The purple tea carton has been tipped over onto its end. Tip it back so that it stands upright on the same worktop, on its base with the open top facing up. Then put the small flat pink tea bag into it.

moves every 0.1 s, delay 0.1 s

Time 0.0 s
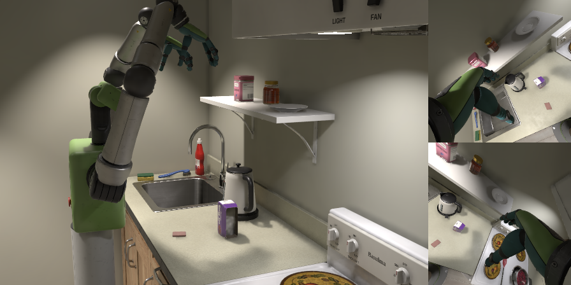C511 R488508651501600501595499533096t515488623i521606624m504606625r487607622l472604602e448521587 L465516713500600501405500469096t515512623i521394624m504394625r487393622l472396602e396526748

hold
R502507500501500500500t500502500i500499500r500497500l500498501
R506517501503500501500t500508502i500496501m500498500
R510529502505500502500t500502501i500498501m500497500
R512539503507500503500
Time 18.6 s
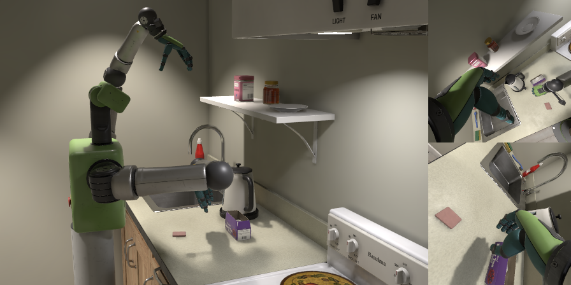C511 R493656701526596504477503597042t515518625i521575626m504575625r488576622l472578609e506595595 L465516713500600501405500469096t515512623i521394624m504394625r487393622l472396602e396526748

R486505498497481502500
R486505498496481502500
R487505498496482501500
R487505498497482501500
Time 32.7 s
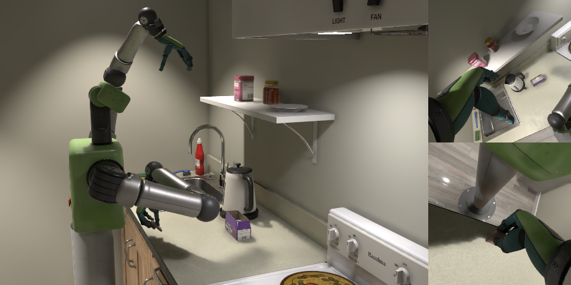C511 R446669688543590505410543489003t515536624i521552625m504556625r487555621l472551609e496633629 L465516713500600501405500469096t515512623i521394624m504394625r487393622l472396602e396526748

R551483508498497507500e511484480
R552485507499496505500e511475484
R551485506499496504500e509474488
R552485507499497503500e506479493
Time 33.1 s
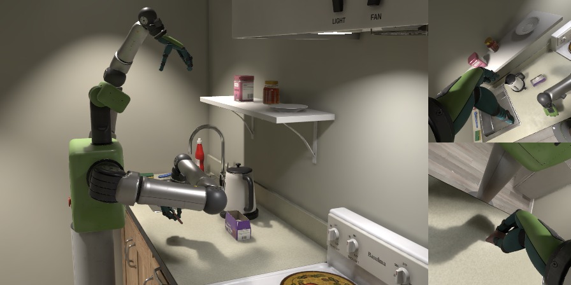C511 R468661691532594505407533484003t515536624i521552625m504556625r487555621l472551609e502623620 L465516713500600501405500469096t515512623i521394624m504394625r487393622l472396602e396526748

R551486507499497504500e505475497
R553485507499496504500e504473500
R553485506499496504500e502471505
R552485507499496504500e500476510
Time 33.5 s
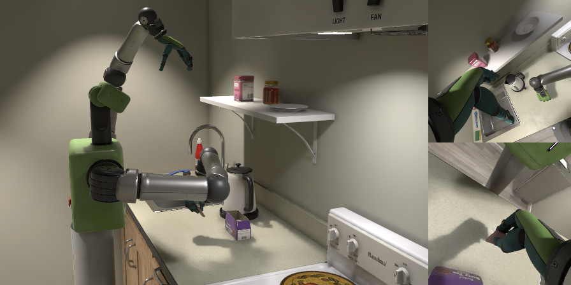C511 R491655693526597505406526479003t515536624i521552625m504556625r487555621l472551609e504612618 L465516713500600501405500469096t515512623i521394624m504394625r487393622l472396602e396526748

R552485507499496504500e497477516
R552487507499496504500e495478522
R549489507499497503500e492484526
R543493506499497502500e490491528
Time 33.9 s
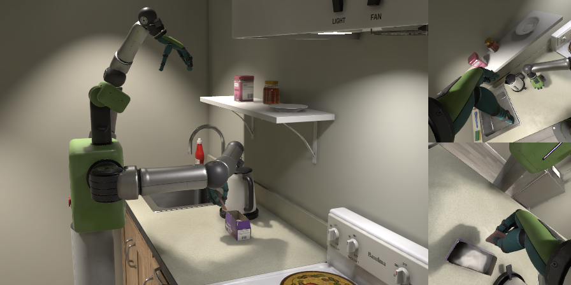C511 R513649696518598505406519473003t515536624i521552625m504556625r487555621l472551609e503602624 L465516713500600501405500469096t515512623i521394624m504394625r487393622l472396602e396526748

R533497505e490492525
R522501503e492492518
R511502501e496495510
hold
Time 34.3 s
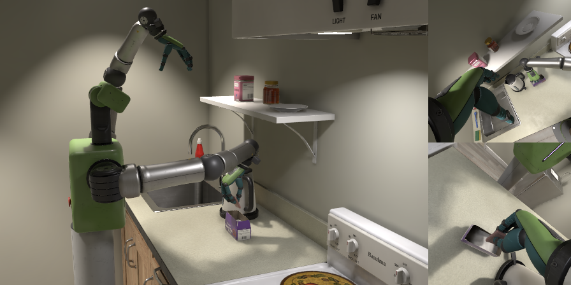C511 R525648698516599505406517471003t515536624i521552625m504556625r487555621l472551609e499598635 L465516713500600501405500469096t515512623i521394624m504394625r487393622l472396602e396526748

R500500500
R500500500
R500501500501500500500
R501503500502502502500
R502504500504504504500
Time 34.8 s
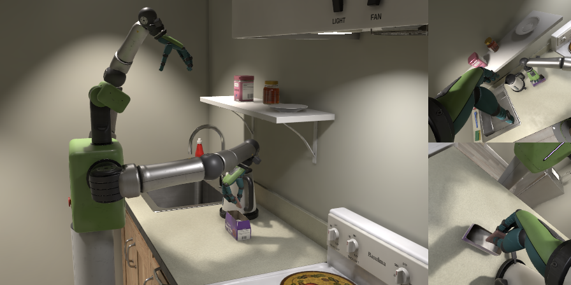C511 R525648698517598505406518471003t515536624i521552625m504556625r487555621l472551609e499598635 L465516713500600501405500469096t515512623i521394624m504394625r487393622l472396602e396526748

R502505500505505505500
R502506499506506506500
R502506499506507506500
R502506499506506506500
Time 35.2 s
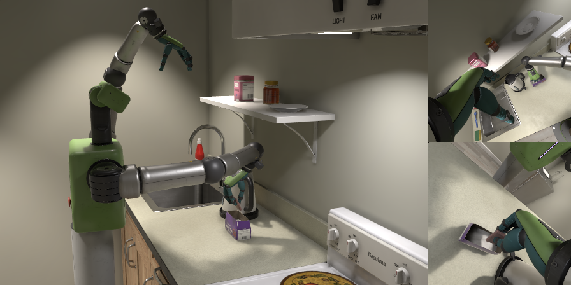C511 R526650698510599511403513479003t515536624i521552625m504556625r487555621l472551609e500601633 L465516713500600501405500469096t515512623i521394624m504394625r487393622l472396602e396526748

R501506499507506506500
R501507499507506506500
R502506499506506506500
R502507500505505505500
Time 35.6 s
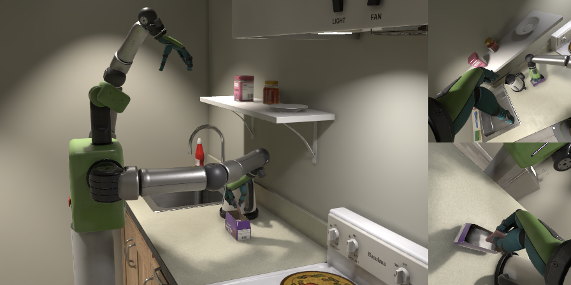C511 R526653698503598520401505489003t515536624i521552625m504556625r487555621l472551609e502605628 L465516713500600501405500469096t515512623i521394624m504394625r487393622l472396602e396526748

R502511500504504504500
R502516500
R503516501
R502513502
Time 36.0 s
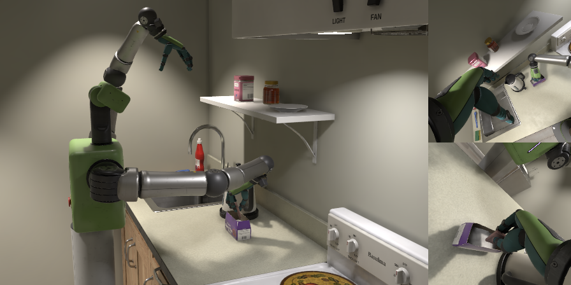C511 R527658698499597526400500495003t515536624i521552625m504556625r487555621l472551609e502610626 L465516713500600501405500469096t515512623i521394624m504394625r487393622l472396602e396526748

R501508501t500499500i500502500m500502500r500503501l500504500
Rt500496500i500507500m500505500r500506501l500508500
Rt500494501i500511500m500508501r500508500l500514500
Rt500494501i500510500r500507500
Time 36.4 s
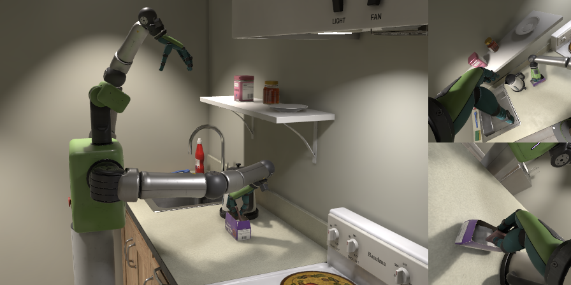C511 R528661698499597526400500495005t515535624i521554625m504558625r487558622l472554609e502611627 L465516713500600501405500469096t515512623i521394624m504394625r487393622l472396602e396526748

Rl500508500
Rm500501500
hold
hold
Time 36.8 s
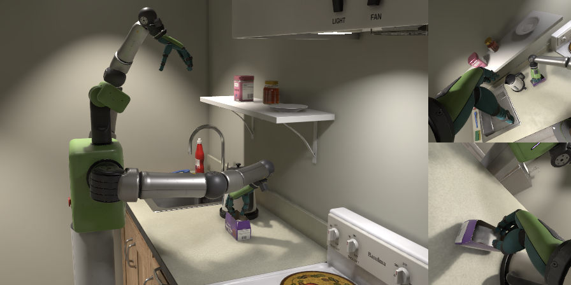C511 R528661698499597526400500495019t515530625i521564625m504564626r487565622l472566609e502611627 L465516713500600501405500469096t515512623i521394624m504394625r487393622l472396602e396526748

hold
R498490499e502492495
R495478497t500498500i500502500m500502500r500502500l501502500e504487489
R491468492t500492500i500508500m500508500r500508500l501508500e507485480
R486464487t500487500i500513500m500513500r501511500l500513500e508485473
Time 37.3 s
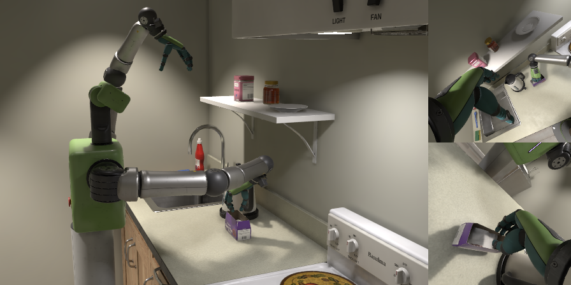C511 R526655697499597526400500495021t515529625i521565625m504565625r487566622l472567609e503609625 L465516713500600501405500469096t515512623i521394624m504394625r487393622l472396602e396526748

R480467481t500483500i500516500m500516500r501512500l500515500e508488465
R475473477t500486500i500513500m500514500r500513500l500513500e507492461
R474481476r500510500e505495462
R476487478e502497468
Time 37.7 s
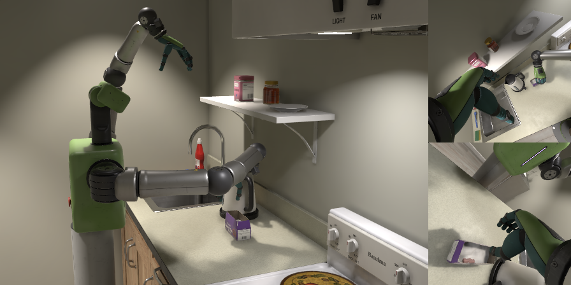C511 R517642689500597526400501495056t515511625i521582625m504582626r488581622l472585609e506603611 L465516713500600500405500469096t515512623i521394624m504394625r487393622l472396602e396526748

R482492484
R489496491
R495499496
hold
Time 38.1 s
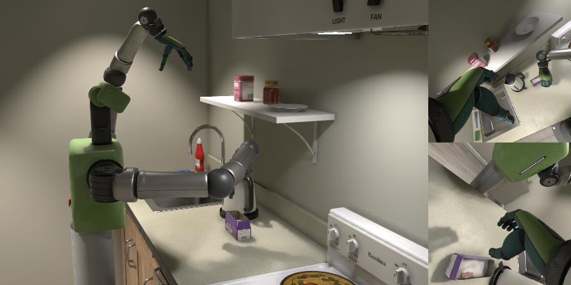C511 R510638683499597526400501495060t515509625i521584625m504585625r488585622l472587609e506602600 L465516713500600500405500469096t515512623i521394624m504394625r487393622l472396602e396526748

hold
hold
hold
hold
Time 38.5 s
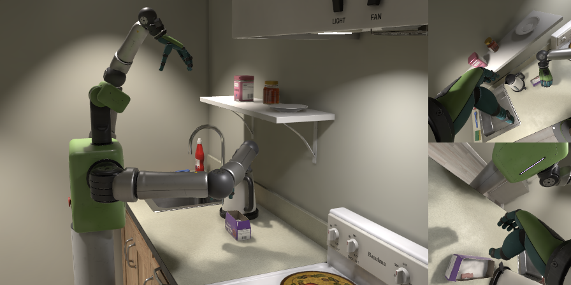C511 R510638683499597526400500495060t515509625i521584625m504585625r488585622l472587609e506603599 L465516713500600501405500469096t515512623i521394624m504394625r487393622l472396602e396526748

hold
hold
hold
hold
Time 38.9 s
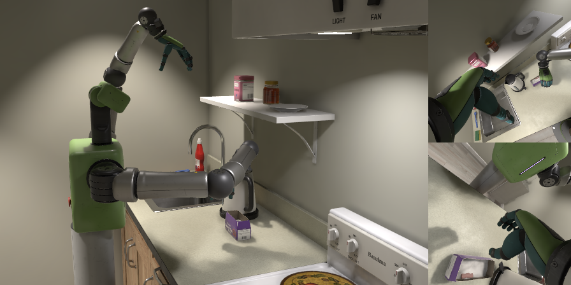C511 R510639683499597526400500495060t515509625i521584625m504585625r488585622l472587609e506603600 L465516713500600501405500469096t515512623i521394624m504394625r487393622l472396602e396526748

done
